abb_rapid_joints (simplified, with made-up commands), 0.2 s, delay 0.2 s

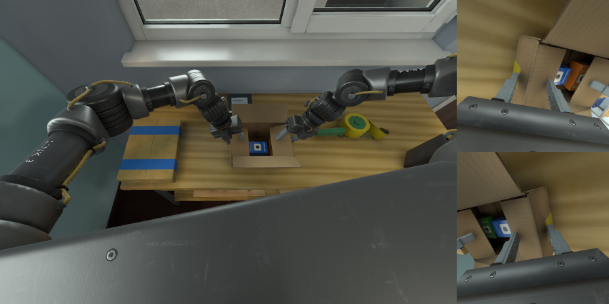R joints 88 59 -122 113 -39 -3 -32, 433 -314 84, 7 36 -93, -17 -91 -37, 54. L joints 72 -2 -94 76 -62 -7 -27, 471 -111 84, -7 -37 -93, -17 -91 37, 54. Torso joints 795. Base. Camera 113 -13 691, 45 -9 -89, -19 -98 0
T_ROB_R: MoveAbsJ [87.7,58.8,-122.2,112.5,-39.4,-2.6,-31.8], v10, fine, tool0;
T_ROB_R: g_MoveTo 53.8;
T_ROB_L: MoveAbsJ [72.5,-1.9,-93.9,76.4,-62.2,-7.1,-26.8], v10, fine, tool0;
T_ROB_L: g_MoveTo 54.1;
Set_torso [795.5];
Set_base [0.0,0.0,0.0];

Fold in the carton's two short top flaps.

T_ROB_R: MoveAbsJ [99.0,50.6,-122.1,116.4,-55.4,-2.7,-17.2], v300, fine, tool0;
T_ROB_R: g_MoveTo 94.1;
T_ROB_L: MoveAbsJ [77.9,-0.5,-88.9,84.3,-70.2,-5.6,-15.1], v300, fine, tool0;
T_ROB_L: g_MoveTo 14.4;
Set_torso [796.3];
